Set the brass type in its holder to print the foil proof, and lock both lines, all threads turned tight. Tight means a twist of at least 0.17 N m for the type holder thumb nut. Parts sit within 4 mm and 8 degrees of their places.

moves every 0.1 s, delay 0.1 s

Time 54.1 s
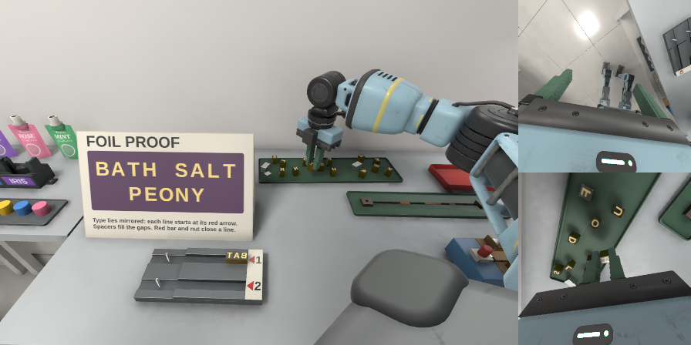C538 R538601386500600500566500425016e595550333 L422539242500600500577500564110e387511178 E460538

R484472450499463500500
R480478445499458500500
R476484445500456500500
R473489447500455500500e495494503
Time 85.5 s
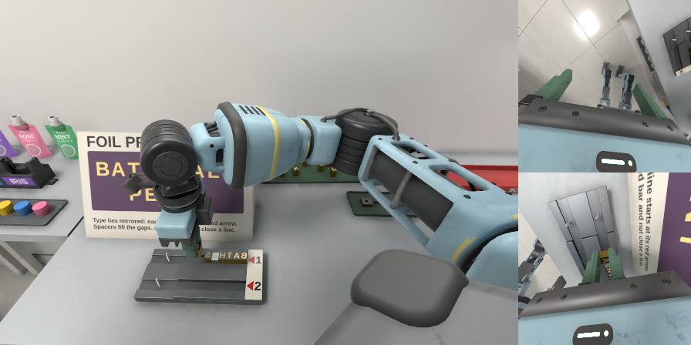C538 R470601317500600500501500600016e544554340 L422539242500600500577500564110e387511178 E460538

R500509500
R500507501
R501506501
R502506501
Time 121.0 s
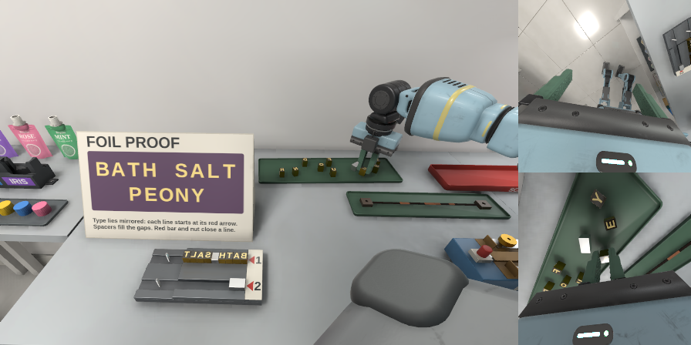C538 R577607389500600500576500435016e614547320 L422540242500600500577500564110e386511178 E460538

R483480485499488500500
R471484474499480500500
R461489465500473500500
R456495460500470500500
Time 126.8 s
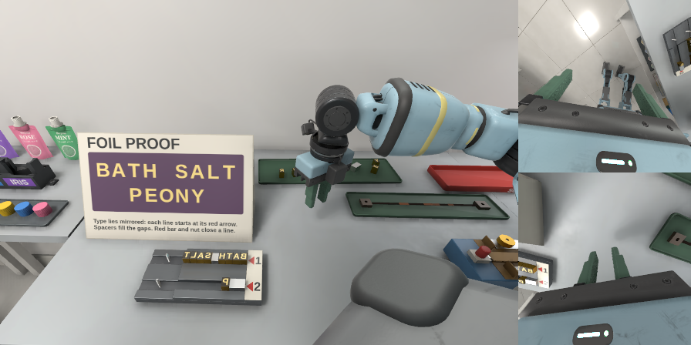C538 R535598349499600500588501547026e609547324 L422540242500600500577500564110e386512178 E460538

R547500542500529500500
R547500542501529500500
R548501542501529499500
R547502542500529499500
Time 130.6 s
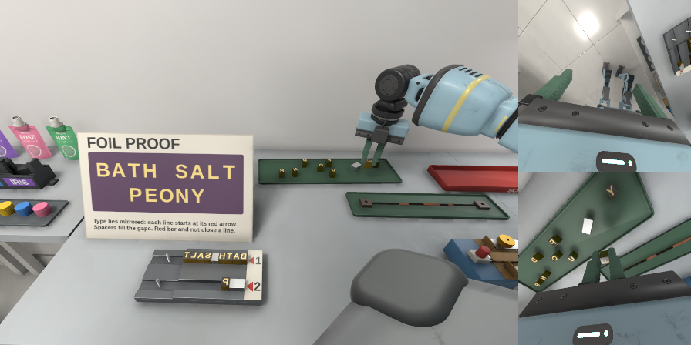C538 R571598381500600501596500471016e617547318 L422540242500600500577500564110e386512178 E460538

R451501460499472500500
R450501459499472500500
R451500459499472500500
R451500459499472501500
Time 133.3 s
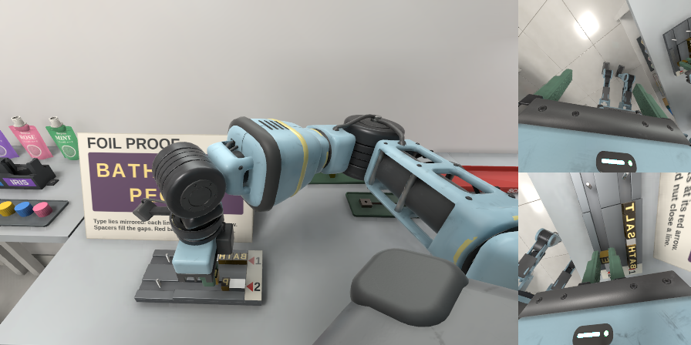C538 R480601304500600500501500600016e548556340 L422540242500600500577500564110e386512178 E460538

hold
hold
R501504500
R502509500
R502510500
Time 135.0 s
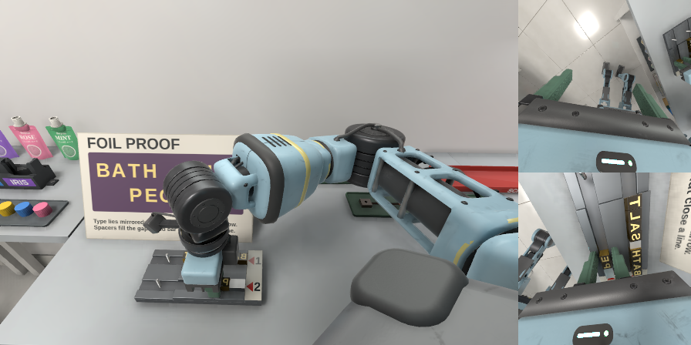C538 R482608304500600500502500600026e550560340 L422540242500600500577500564110e386512178 E460538

hold
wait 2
R500495500
R500489501
R503482503500502500500
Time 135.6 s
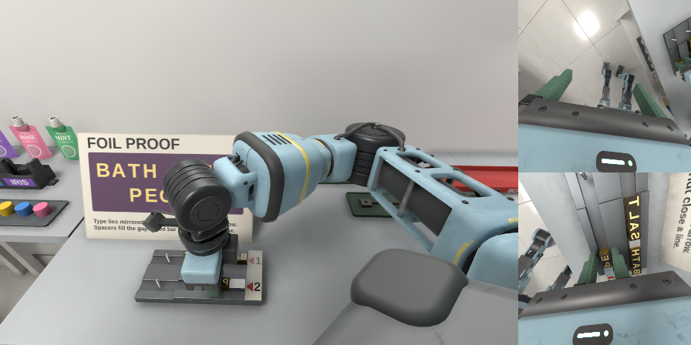C538 R481606304500600500502500600026e550559340 L422540242500600500577500564110e386512178 E460538

R509477508500505500500
R520476519500511500500
R530478529500517500500
R537483536500521500500
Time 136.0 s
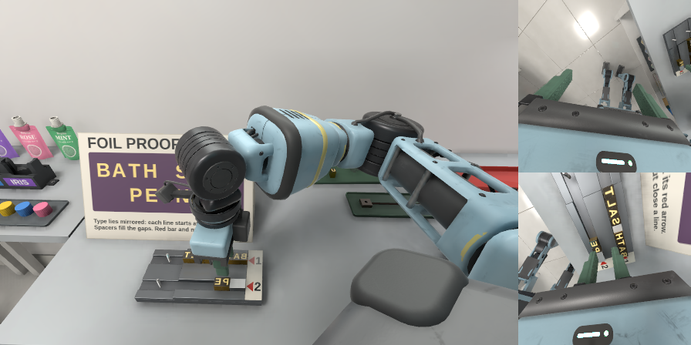C538 R490596312500600500518500598026e560554341 L422540242500600500577500564110e386512178 E460538

R539488541500523500500
R539491543500524500500e552491492
R538493544500524500500e547491490
R537495545500524500500e541493488
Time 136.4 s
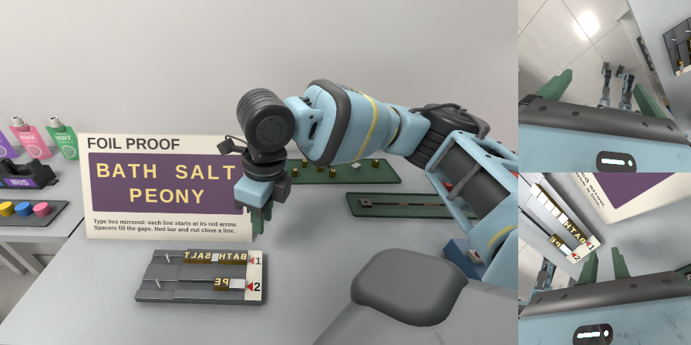C538 R506591330500600500551500586026e583550338 L422540242500600500577500564110e386512178 E460538

R536497545500524500500
R535498546500524500500
R534501547500524500500
R532501548500524500500
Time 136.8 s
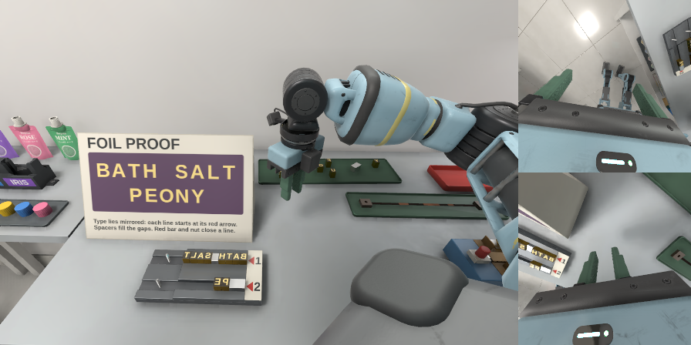C538 R520591348499600500576501565026e594550333 L422540242500600500577500564110e386512178 E460538

R531503549500524499500
R530506550500524499500
R529509550501524500500
R528513551501524500500e497499502
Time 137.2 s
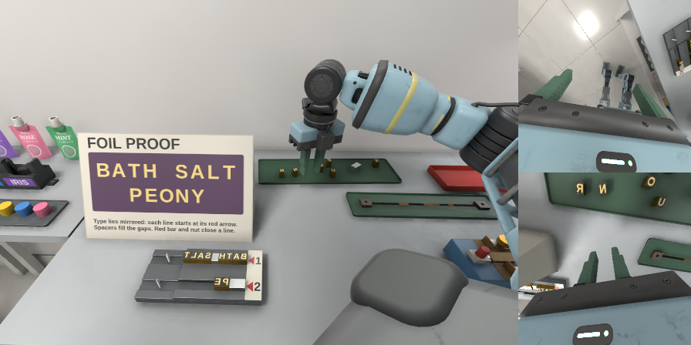C538 R533593370500600499594501533026e599550331 L422540242500600500577500564110e386512178 E460538

R527518551501524499500
R523520548501522500500
R519522543501520500500
R512517530501513500500
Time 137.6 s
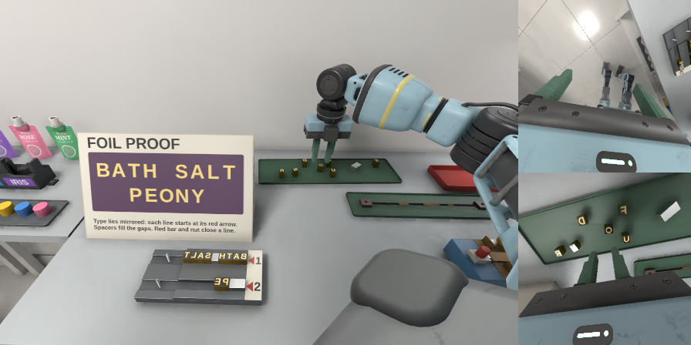C538 R546601393499600499600501495026e594551333 L422540242500600500577500564110e386512178 E460538

R505510516501506499500
R501505506501502499500
R500502501500501500500
hold
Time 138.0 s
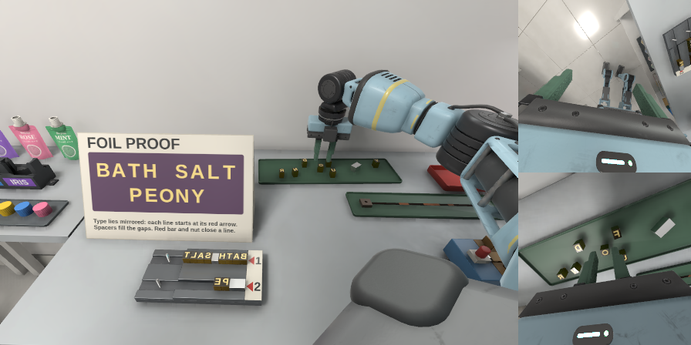C538 R547604397500600500599500489026e592552334 L422540242500600500577500564110e386512178 E460538

hold
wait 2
R499500500
R498500500
hold
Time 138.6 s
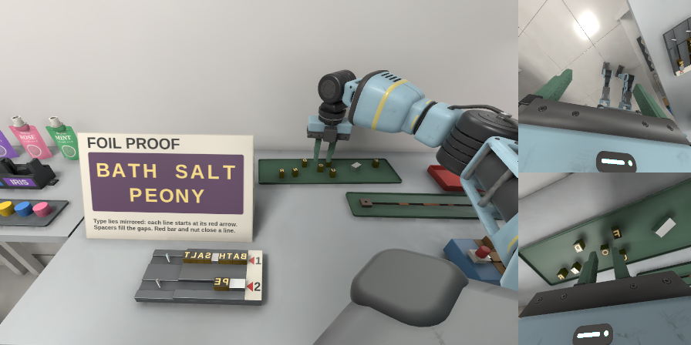C538 R547604397500600500599500489026e592552334 L422540242500600500577500564110e386512178 E460538

hold
hold
R501505500
R501511500500499500500
R501513501
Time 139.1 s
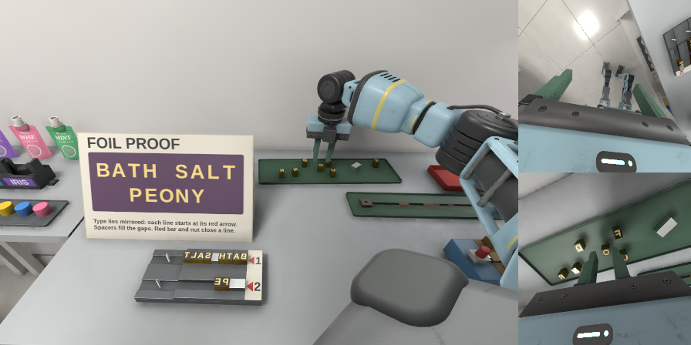C538 R547606397500600500599500490026e592553334 L422540242500600500577500564110e386512178 E460538

R500512501
R500509500
R500505500
R500502500
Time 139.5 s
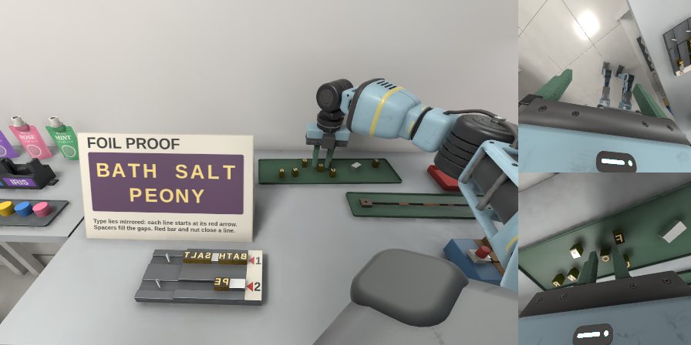C538 R547610397500600500600500490026e592554334 L422540242500600500577500564110e386512178 E460538

hold
R500500500500500500474
hold
hold
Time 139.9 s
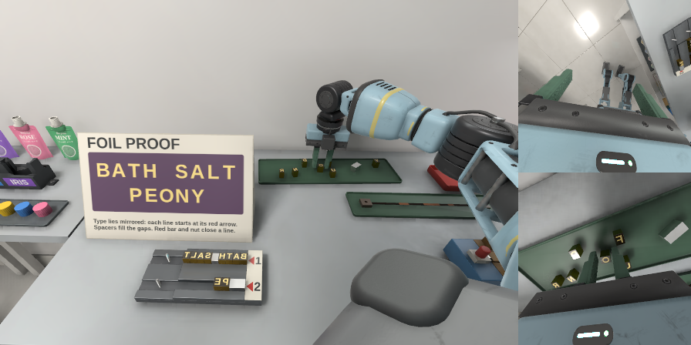C538 R547611397500600500600500490017e591554334 L422540242500600500577500564110e386512178 E460538

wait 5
R501500500
hold
hold
hold
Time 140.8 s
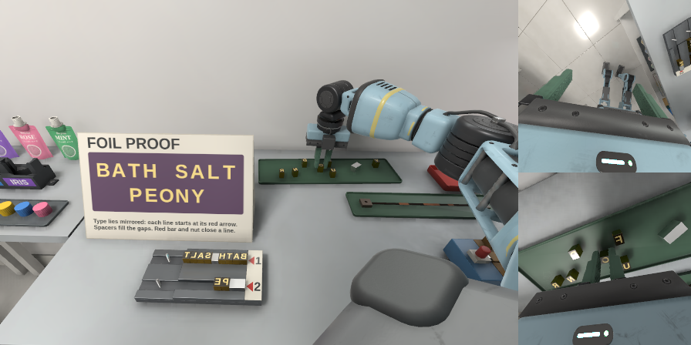C538 R547611397500600500600500490016e592554334 L422540242500600500577500564110e386512178 E460538

R500497500
R500492500
R500486499
R499481498500499500500
R497479489500496500500
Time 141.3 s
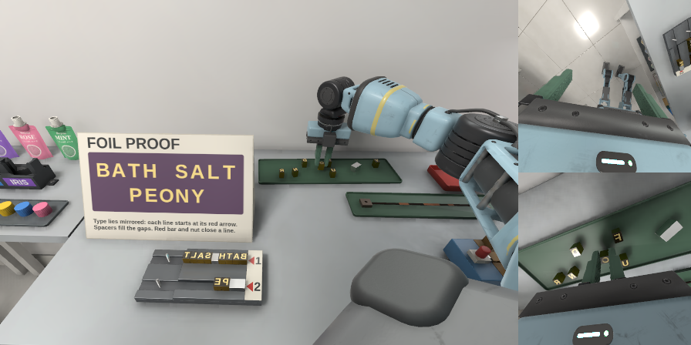C538 R547606397500600500600500490016e592553334 L422540242500600500577500564110e386512178 E460538

R493480478500491500500
R489484463500485500500
R483489452500481500500e523492488
R480495446499478500500
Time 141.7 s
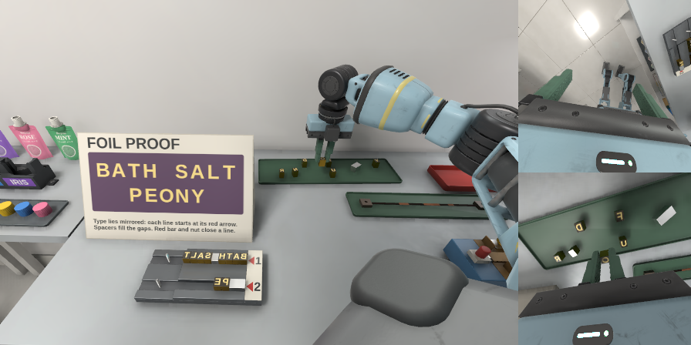C538 R544599388500600500600500504016e597551331 L422540242500600500577500564110e386512178 E460538

R477498445499477500500
R475500446499477500500
R473501448499477500500
R470501450499476500500
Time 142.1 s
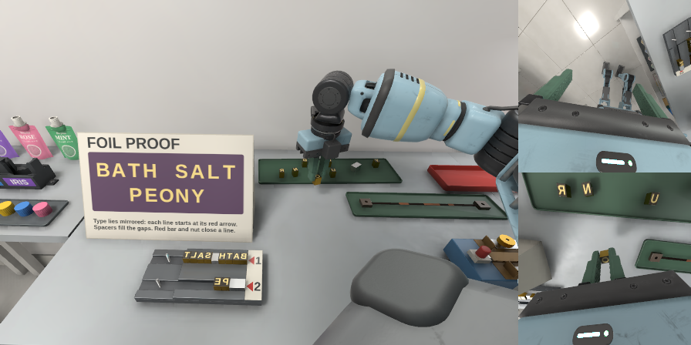C538 R534597362500600501592500540016e603550328 L422540242500600500577500564110e386512178 E460538

R468500451499476500500
R466500453499476500500
R464500454499477500500e472502514
R462500456500477500500e467503515
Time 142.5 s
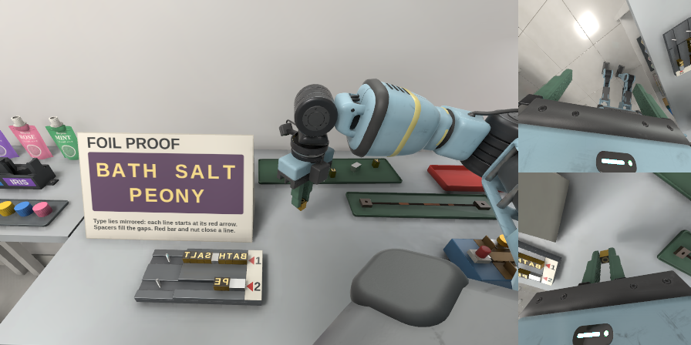C538 R522597343500600500574500567016e598551331 L422540242500600500577500564110e386512178 E460538

R460500458500477500500e460504516
R458501459499477500500e452507515
R456501461499477500500e446507513
R454502463500477501500e444504510
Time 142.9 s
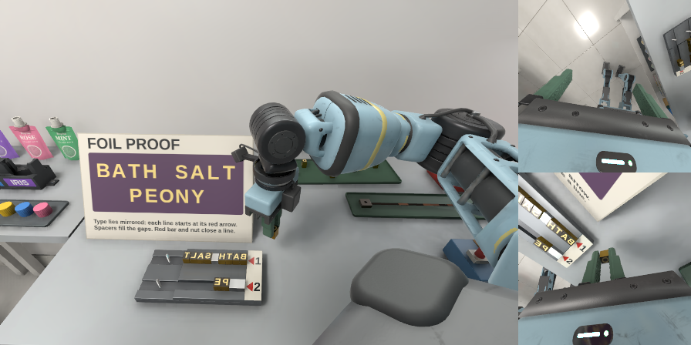C538 R502598322500600500543500590016e574554340 L422541242500600500577500564110e386512178 E460538

R454504465500477500500
R455505469500479500500
R459506474500482501500
R472505482500487501500
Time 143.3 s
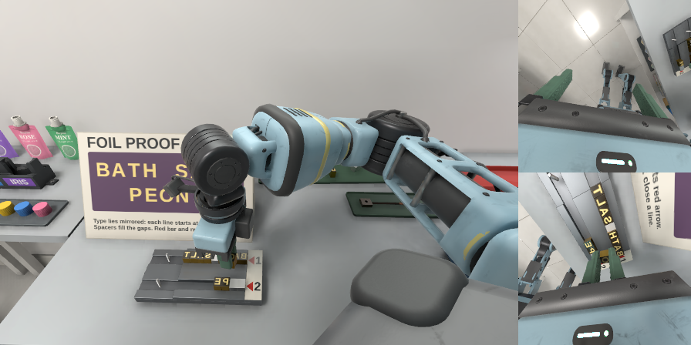C538 R483599308500600500511500599016e549556340 L422540242500600500577500564110e386511178 E460538

R485503491500493501500
R495501497
hold
hold
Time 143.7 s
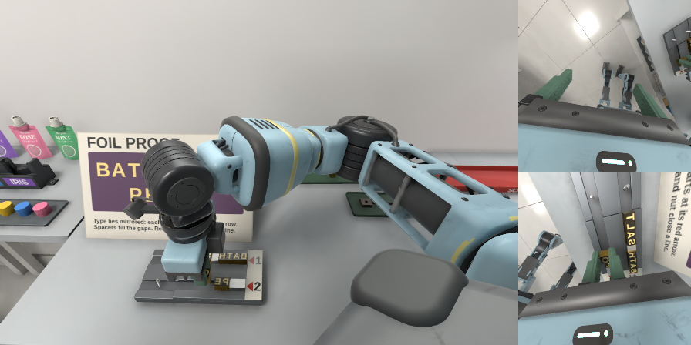C538 R477601304499600500502500600016e545557339 L422540242500600500577500564110e386511178 E460538

hold
R501504500
R503509500
R502511500
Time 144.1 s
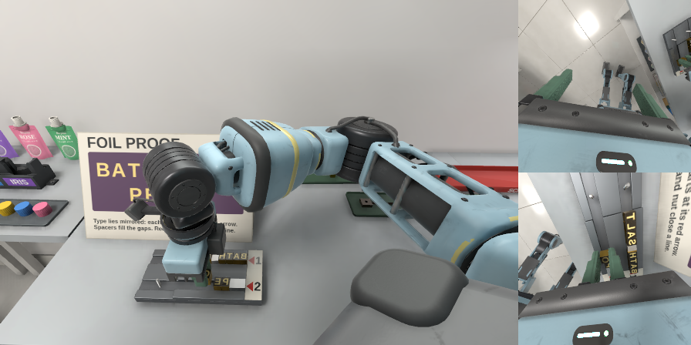C538 R477602304499600500502500600016e545557339 L422540242500600500577500564110e386512178 E460538

R501509500
R501507501
R501506501
R501506500
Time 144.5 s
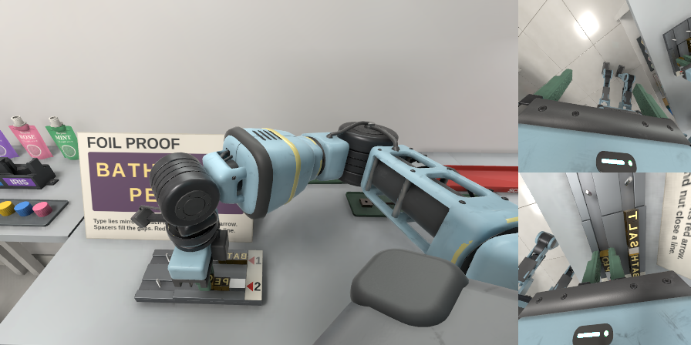C538 R478606304499600500502500600016e547560339 L422540242500600500577500564110e386512178 E460538

R502506500
R502504500
R502502500500500499500
hold
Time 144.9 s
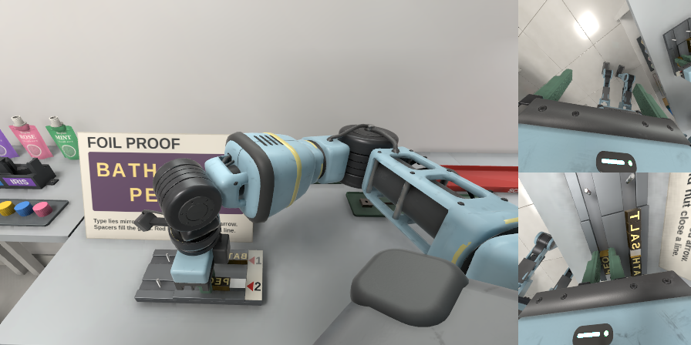C538 R478607304499600500502500600016e547561339 L422540242500600500577500564110e386511178 E460538

hold
R501500500500500499510
hold
R501500500500500500500
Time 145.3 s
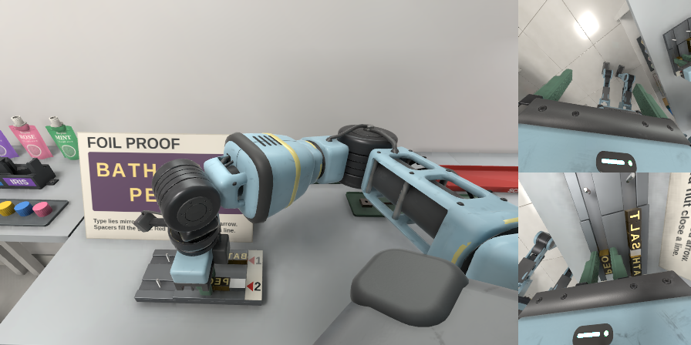C538 R478608304500600500502500600026e547561339 L422540242500600500577500564110e386511178 E460538

hold
hold
hold
R500495500
R501489501
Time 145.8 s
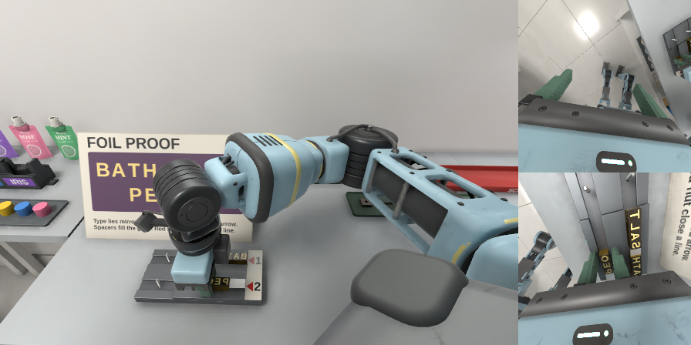C538 R478607304500600500502500600026e547560339 L422540242500600500577500564110e386511178 E460538

R505483502e504488502
R512480505500499500500
R528482513500498500500
R544488522500496500500
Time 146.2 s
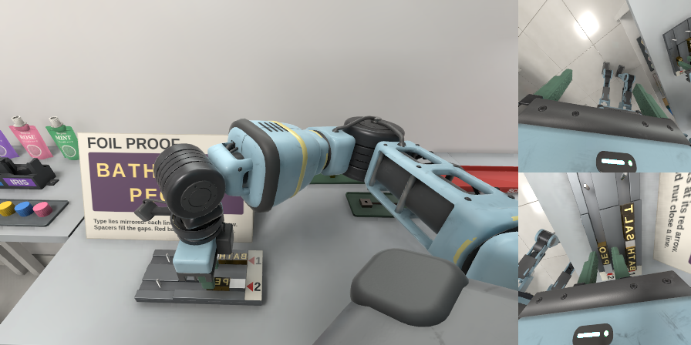C538 R482600306500600500501500600026e554556341 L422540242500600500577500564110e386512178 E460538

R551493530500496500500
R552498533500496500500
R548500536500495500500
R543500540500495500500e555491485
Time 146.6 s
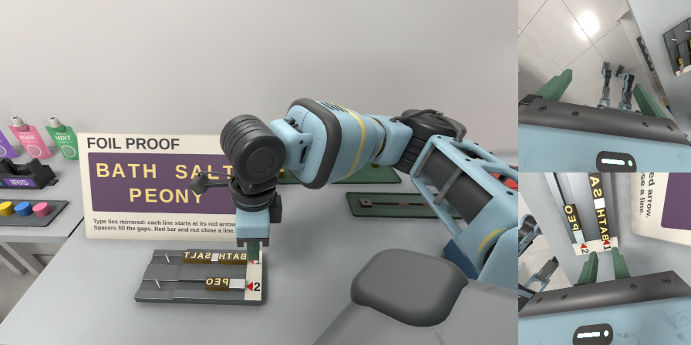C538 R504598319499600500495500600026e581554338 L422540242500600500577500564110e386512178 E460538

R538500543500495500500e546491484
R533500546500495500500e536494485
R528501549500495500500e523495489
R523501551501495500500
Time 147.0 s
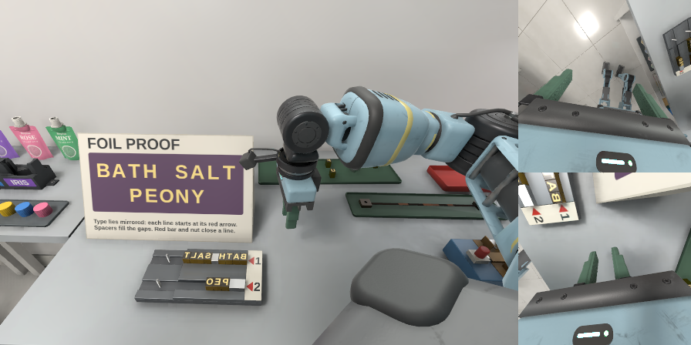C538 R519598339499600499487501599026e597551332 L422541242500600500577500564110e386512178 E460538

R518500554501496500500
R514501557501496500500
R508505560501495500500
R503509562501495500500
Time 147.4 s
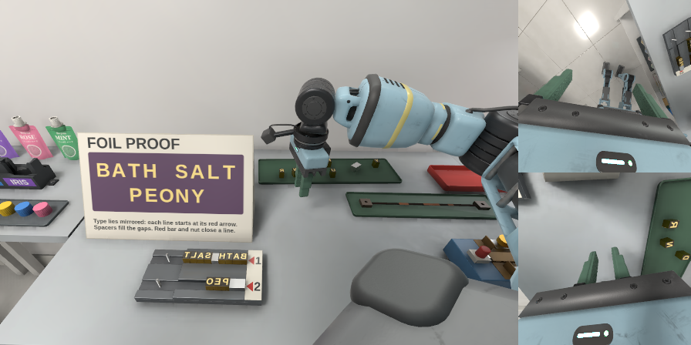C538 R527598362499600499480501598026e597551332 L422540242500600500577500564110e386512178 E460538

R498511559501495499500
R495512553501496499500
R495510537501497500500
R496507520
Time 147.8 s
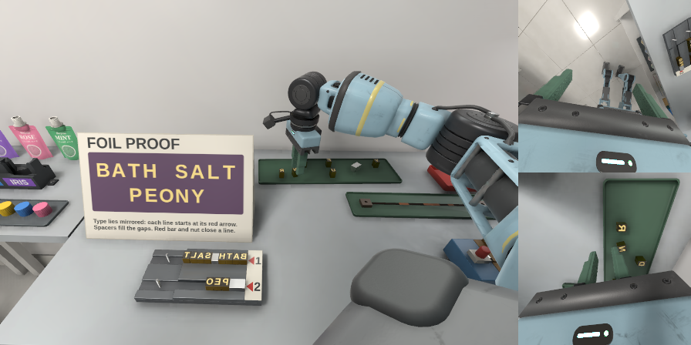C538 R527602384500600499475501597026e586553336 L422540242500600500577500564110e386512178 E460538

R497503508
hold
R499500500
hold
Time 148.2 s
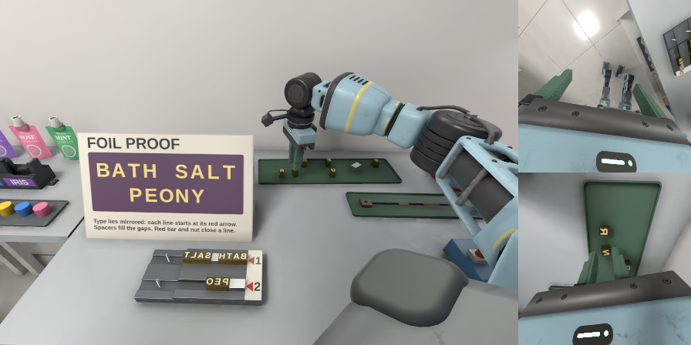C538 R526604390500600499473500596026e582554337 L422540242500600500577500564110e386512178 E460538

R500501500
R500506500e502498499
R501511501
R501512501
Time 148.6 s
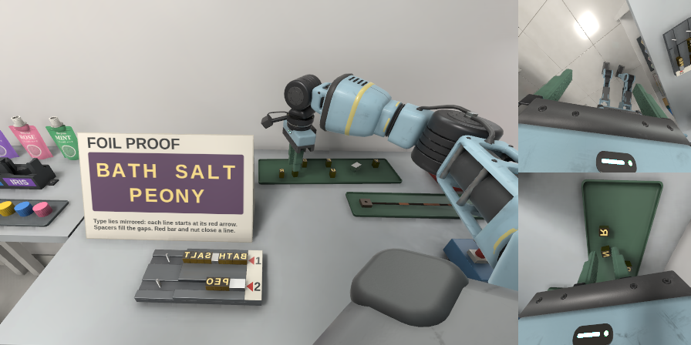C538 R526606390500600500473500596026e583553337 L422540242500600500577500564110e386512178 E460538

R500512501
R500509500
R500505500
R500502500
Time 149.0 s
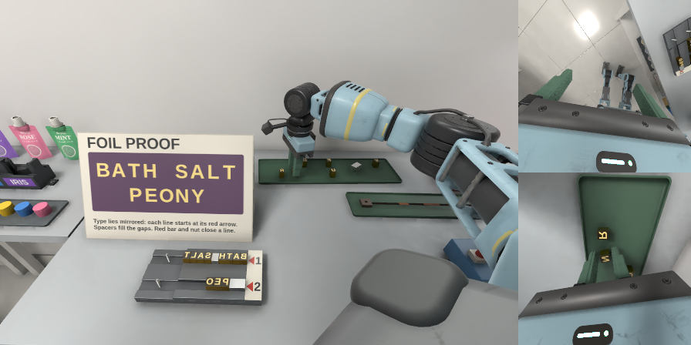C538 R526610390500600500473500596026e583555337 L422540242500600500577500564110e386512178 E460538

hold
hold
R500500500500500500474
hold
hold
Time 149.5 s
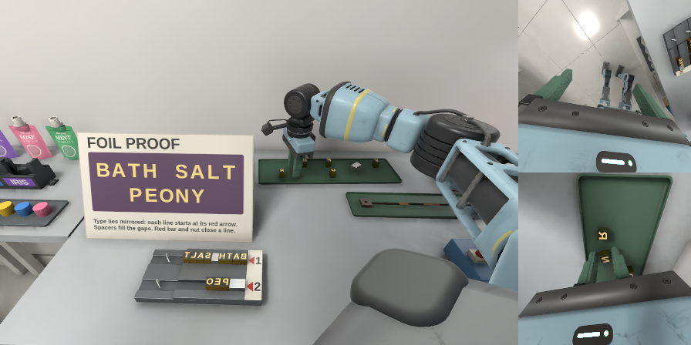C538 R526611390500600500473500596023e583555337 L422540242500600500577500564110e386512178 E460538

hold
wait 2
R500496500
R500491500
R500485500
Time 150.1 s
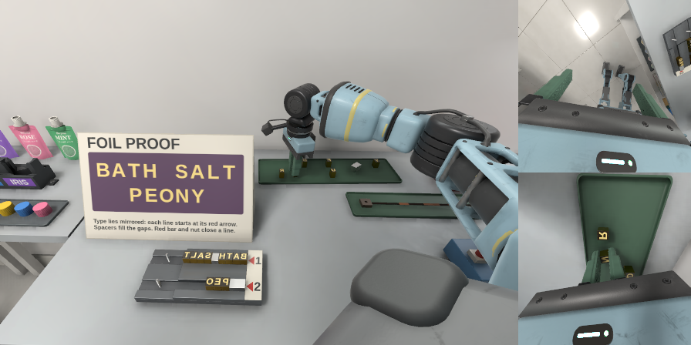C538 R526610390500600500473500596016e583555337 L422540242500600500577500564110e386512178 E460538

R500481497
R501477487500501500500
R502475475500502500500
R501475459500503500500
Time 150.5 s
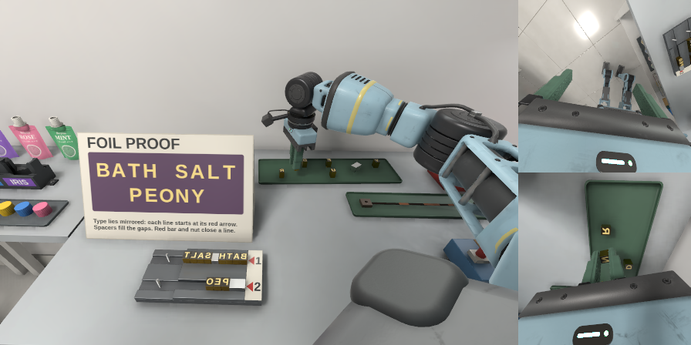C538 R526602388500600500474500597016e584553337 L422540242500600500577500564110e386512178 E460538

R500479445499504500500
R496484439499504500500
R492490439498504500500e515494493
R488493441498504500500
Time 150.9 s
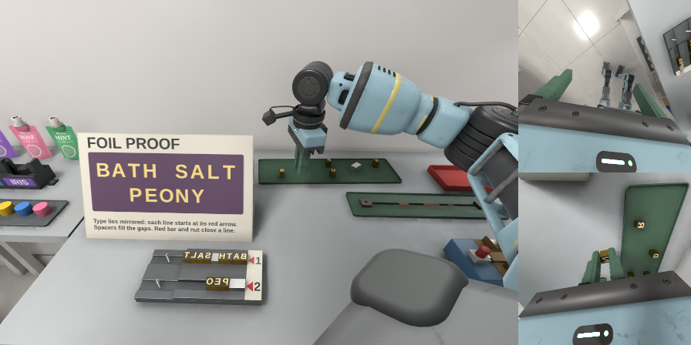C538 R525592363499600501480499598016e596549332 L422540242500600500577500564110e386512178 E460538

R483495444499505500500
R478497447499505499500
R474499450498504499500
R469501453499504500500e472501512
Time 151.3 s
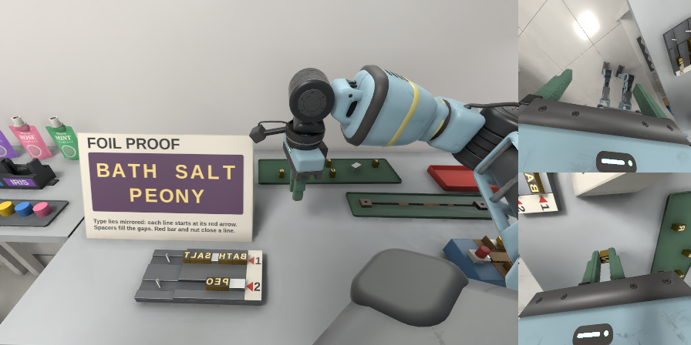C538 R518590340500600501487499599016e592550334 L422540242500600500577500564110e386512178 E460538

R465502455499505500500e463500514
R460504458499505500500
R456507461499504500500
R452511465500504500500
